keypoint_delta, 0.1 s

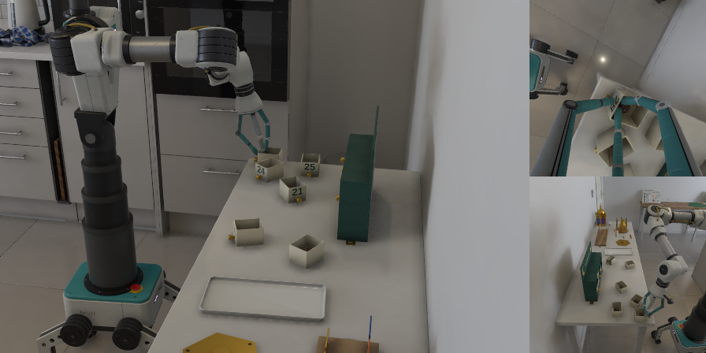R -11 836 1979, 23 97 5, 94 -21 -25, 14, tips 0 -14 200, 11 7 199, -10 7 199. Base. Camera 879, 0 42 91, 100 0 0

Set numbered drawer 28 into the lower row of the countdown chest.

R500502500495500501504499499t500502500i500499501m499499501 B500500500
